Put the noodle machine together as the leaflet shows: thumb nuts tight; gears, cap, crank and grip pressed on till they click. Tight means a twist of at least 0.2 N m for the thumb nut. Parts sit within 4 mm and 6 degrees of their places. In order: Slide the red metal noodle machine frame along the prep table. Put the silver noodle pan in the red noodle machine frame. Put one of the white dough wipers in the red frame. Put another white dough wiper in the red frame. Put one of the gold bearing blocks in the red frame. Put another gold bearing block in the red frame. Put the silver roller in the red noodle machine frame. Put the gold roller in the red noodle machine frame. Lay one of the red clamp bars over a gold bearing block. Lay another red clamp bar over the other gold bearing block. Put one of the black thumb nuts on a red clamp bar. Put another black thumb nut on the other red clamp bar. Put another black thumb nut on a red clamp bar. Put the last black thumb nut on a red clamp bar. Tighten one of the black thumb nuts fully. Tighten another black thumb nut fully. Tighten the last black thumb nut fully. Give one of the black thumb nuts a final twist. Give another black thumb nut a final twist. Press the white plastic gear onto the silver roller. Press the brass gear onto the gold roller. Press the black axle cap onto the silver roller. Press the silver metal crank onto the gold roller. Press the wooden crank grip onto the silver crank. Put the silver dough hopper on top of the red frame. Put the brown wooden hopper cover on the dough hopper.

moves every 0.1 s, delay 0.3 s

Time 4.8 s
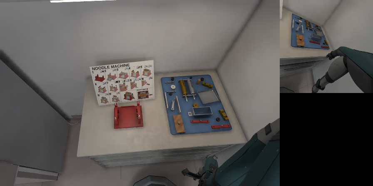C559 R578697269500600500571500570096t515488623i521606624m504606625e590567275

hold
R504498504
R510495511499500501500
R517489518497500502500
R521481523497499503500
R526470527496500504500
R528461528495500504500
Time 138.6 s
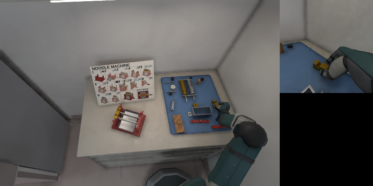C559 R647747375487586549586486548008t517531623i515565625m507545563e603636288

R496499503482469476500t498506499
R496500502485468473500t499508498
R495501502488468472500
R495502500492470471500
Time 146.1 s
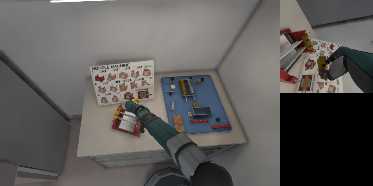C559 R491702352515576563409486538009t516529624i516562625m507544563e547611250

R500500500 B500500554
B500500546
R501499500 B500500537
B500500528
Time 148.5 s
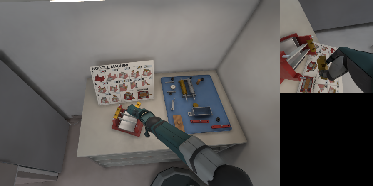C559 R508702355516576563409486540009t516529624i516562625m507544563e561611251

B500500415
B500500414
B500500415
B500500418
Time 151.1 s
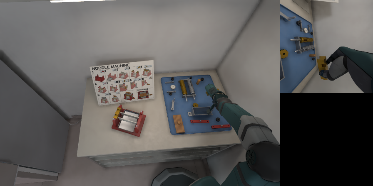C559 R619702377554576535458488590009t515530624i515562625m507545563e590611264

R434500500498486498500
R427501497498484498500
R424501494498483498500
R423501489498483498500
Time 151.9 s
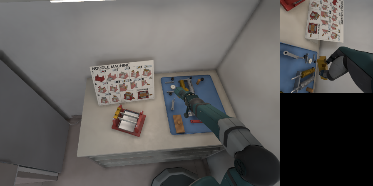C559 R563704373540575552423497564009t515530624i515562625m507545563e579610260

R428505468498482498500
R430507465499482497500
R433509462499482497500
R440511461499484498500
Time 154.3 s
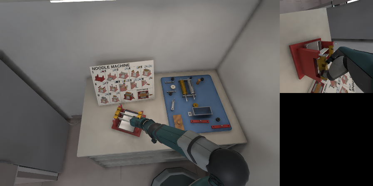C559 R504721342515574565401509513009t516530624i515562625m507545563e562612260

R500502500
R500505500
R500507500
R501507500
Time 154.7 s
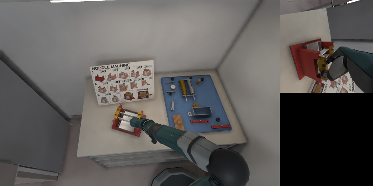C559 R504722341515574565401509513009t514530624i515562625m507545563e562612260

R501507499
R501506499
R500504500
R500504500
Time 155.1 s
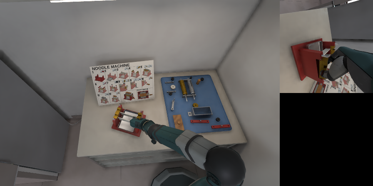C559 R504724342515574565401509513009t513530624i515562625m507545563e560613262

R501504499
R502504499t504519494
R502504499
hold
R501505499
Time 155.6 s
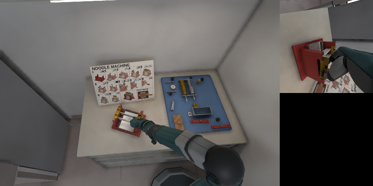C559 R504725342515574565401509513008t512531623i515563625m507545563e560613262

R500507500t505518495i503481494
hold
R500506500
Rt507518494
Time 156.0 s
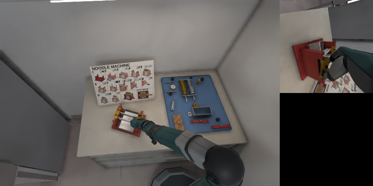C559 R505725341515574566401509513008t512531623i515563625m507545563e560614262

hold
R500504500
R499499500
R499492500
R499485501
R499481501
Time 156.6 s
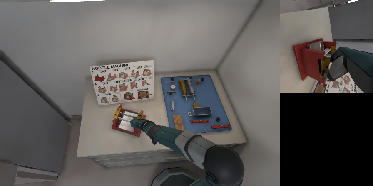C559 R505725341515574566401509513008t512532623i515564626m507545563e560614262

R499487500
hold
hold
hold
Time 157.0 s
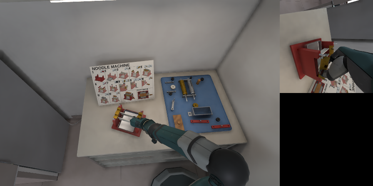C559 R504720342515574565401509513008t517531624i515563626m507545563e563612259

R500497500
R501496500502500501500t500518494
R504499499514499508500
R508503498527498514500
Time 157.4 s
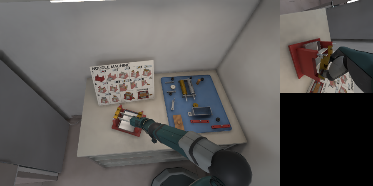C559 R504719342515574565401509513008t517531624i515563626m507545563e563612259

R509505496532497516500
R506504496521499511500
R503504498509500505500
hold
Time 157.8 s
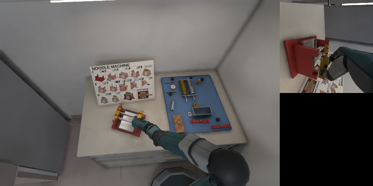C559 R506719342501550587401487509008t516531624i515563626m507545563e560614263

hold
R500500500500500499500
hold
R500499500
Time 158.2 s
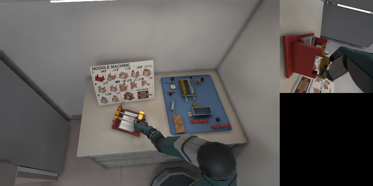C559 R506720342500546589402484509008t516531624i515563626m507545563e558616266

hold
R501502499500500501500
R501504499500501502500
R500505499
R500504500
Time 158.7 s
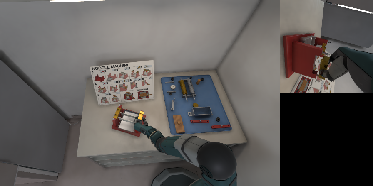C559 R507720341500546589402484509008t516531624i515563626m507545563e557616266

R500502500500500500500
Rt499518495i503481493
hold
hold
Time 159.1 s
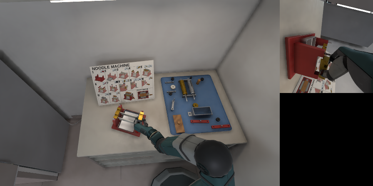C559 R507722341500547588402483509008t516531624i515563626m507545563e556617267

R500501499
R500502500
hold
R500500500
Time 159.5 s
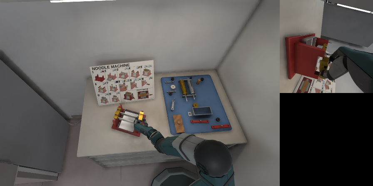C559 R507722341500547588402483509009t515530624i515562625m507545563e556617268

R500500498
R499500496
Rt502519494
R500500499500500500500
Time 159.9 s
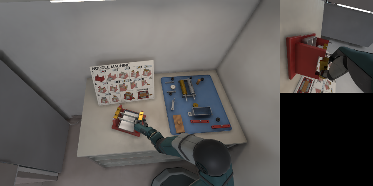C559 R506723341500547588402483509009t514530624i515562625m507545563e556618268

R500502499
R500505499
R500507500
R500507500
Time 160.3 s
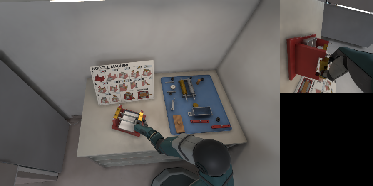C559 R506723341500547588402483509009t514530624i515562625m507545563e556618268

R500506499
R500506499
R500505499
hold
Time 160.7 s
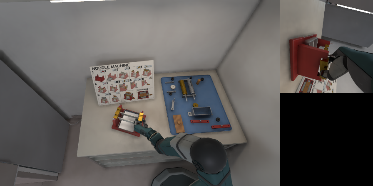C559 R506725341500546589402483509009t513530624i515562625m507545563e554619270

R498505500
R497505500
Rt505518494
hold
R498506500
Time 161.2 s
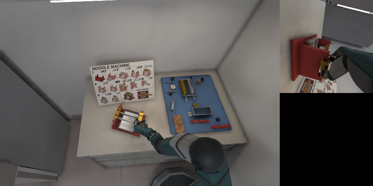C559 R506726341500546589402483509009t512530624i515563625m507545563e554620271

R498508500t507519494
hold
hold
hold
R499501500
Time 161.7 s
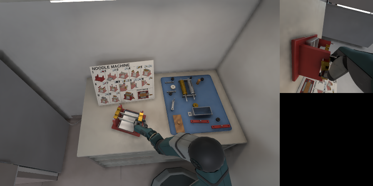C559 R506727341500546589402483509008t512530624i515563625m507545563e553620271

R500497500
R500494500
R500493500
R500494499
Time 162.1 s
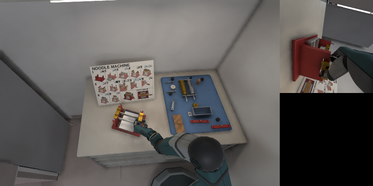C559 R506726341500547588402483509009t515530624i515563625m507545563e554620271

hold
hold
hold
R500499500499501503500
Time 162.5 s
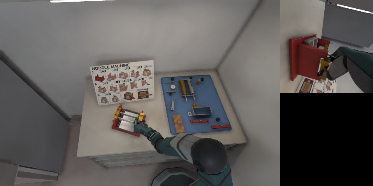C559 R506724341500547588402483509009t518530624i515562625m507545563e555619269

R500498499497502506500
R500498499496501502500
R499498500495500497500t500519494i503483494
R499500500496500496500
R500501499497500497500
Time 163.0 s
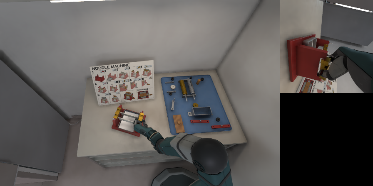C559 R506724341499550587403480511009t517530624i515562625m507545563e555618269

R500503500496500497500
R500503500496500496500
R500503500496500496500
R500502501497500497500
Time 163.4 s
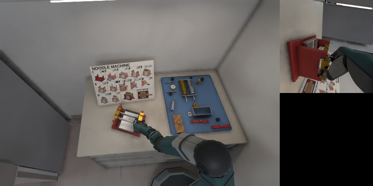C559 R506725341502555584402485512009t517530624i515562625m507545563e556617267

R500501501498500498500
hold
hold
hold
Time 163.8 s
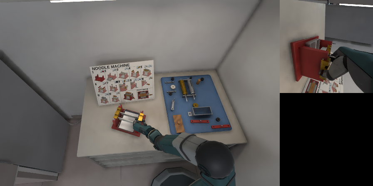C559 R506726341504558581401490512009t517530624i516562625m507545563e557616266

R500501500
R500502500t499519494i503482494
hold
hold
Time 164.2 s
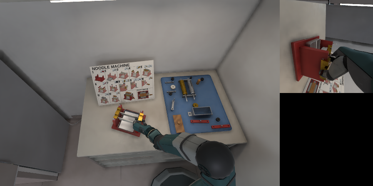C559 R506727341504558581401491512009t517530624i516562625m507545563e557617266

R499500500
R498500501
R498500501
hold
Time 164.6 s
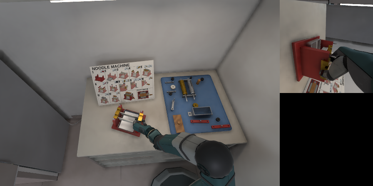C559 R506727341504558581401490512009t515530624i516563625m507545563e557617267

R499501500
R499502500
R499503500
hold
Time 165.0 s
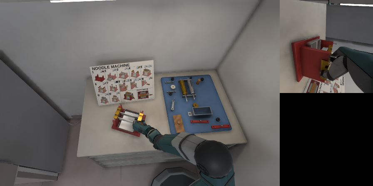C559 R505727341504558581401490512009t516530624i516563625m507545563e556617267

R500501500
hold
hold
R499501500t501514496i502485495
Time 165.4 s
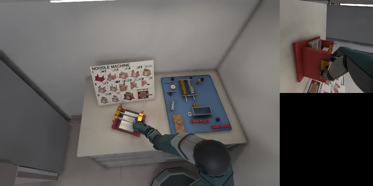C559 R506728341504558581401490512009t515530624i516563626m507545563e556617268

Rt500505499i500495499
Rt500499500i500501500
Rt500497500i500503500
Rt500495500i500505500
Rt500494500i500506500m500499505
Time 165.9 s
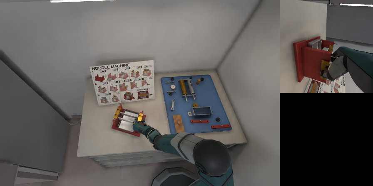C559 R505728341504558581401490512010t515529624i516564626m507545563e556618268

Rm499499506
Rt500499500i500502499m499500506
R500498500m499500506
R500491500m500500502
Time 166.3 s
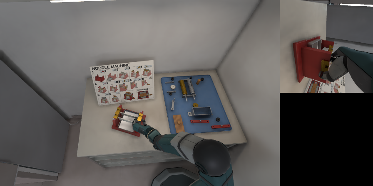C559 R505728341504558581401490512019t515523624i516570626m507544567e556618268

R501481500m500500502
R504472502500501500500m500500502
R509466506500502500500m500499503
R521469514500506500500m500500502
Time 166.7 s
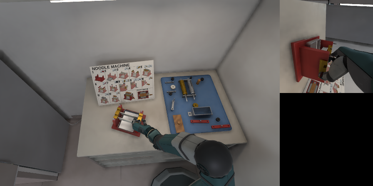C559 R505725341504558581401490512018t515524624i516570625m506544571e558616265

R534475522500509500500m500500501
R540483525500510500500
R540489523500510500500
R535493519500509500500
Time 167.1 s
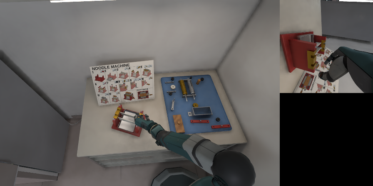C559 R513712347510558581402490519018t515524624i516571625m506544574e566610258

R529495515500507500500
R518497509
hold
hold
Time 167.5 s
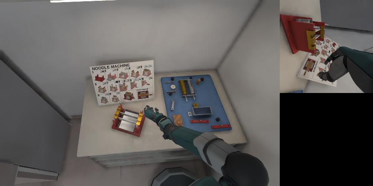C559 R528709354519558579405490531018t515524624i516571625m506544574e571609257

R502501500500500500500
hold
R500500500t500496501i500505502m500500505
Rt500485502i501514502m499504521
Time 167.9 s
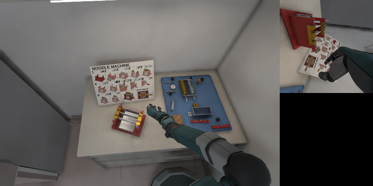C559 R530709355521558579406490532018t515524624i516571625m506544574e571609257

Rt500473501i503526501m498525543
Rt500470498i505525499m499549545
Rt500477496i506520497m501557528
Rt500488497i505510497m502536508
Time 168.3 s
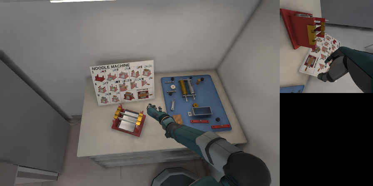C559 R530709355521558579406490532041t515510626i517585627m505548597e571609257

Rm502520500
hold
Ri501504499
hold
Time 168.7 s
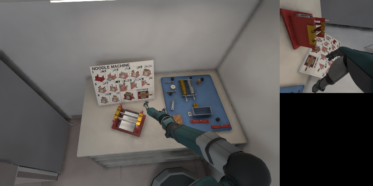C559 R530709355521558579406490532096t515488623i523602626m506602625e571609257

B500500505
B500500513
B500500524
B500500534
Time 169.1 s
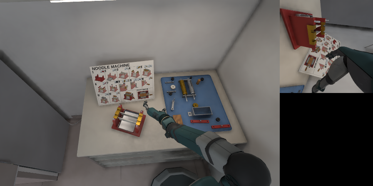C559 R529709355520558579406490532096t515488623i524605625m507606625e571609257

B500500543
R500500500 B500500551
R499500500 B500500559
B500500566
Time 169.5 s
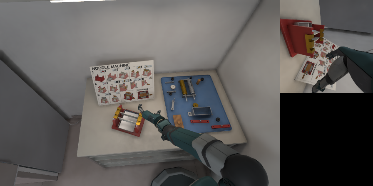C559 R517709349513558580403490523096t515488623i524605625m507606625e568609255

B500500572
R500500499 B500500576
B500500580
B500500583
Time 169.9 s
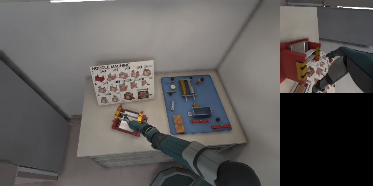C559 R491709330496558581400490502096t515488623i524605625m507606625e562609250

B500500585
B500500585
B500500584
B500500582
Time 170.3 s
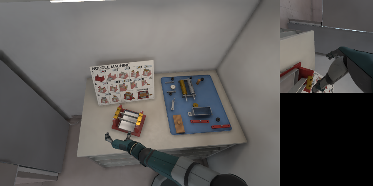C559 R468709302476558578403490478096t515488623i524605625m507606625e556609242

B500500579
B500500574
B500500568
B500500562
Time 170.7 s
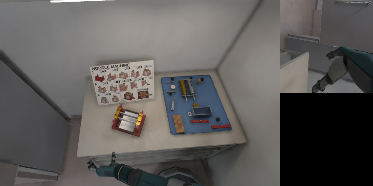C559 R454709275461558571410490458096t515488623i524605625m507606625e552609233

B500500554
R500500500 B500500546
B500500537
R500500501 B500500527
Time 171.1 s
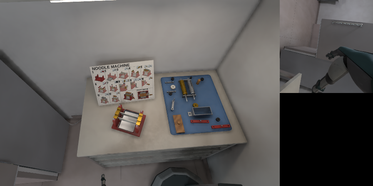C559 R446709247448558562420490441096t515488623i524605625m507606625e550609225

B500500518
R500500501
B507500502
B520500499
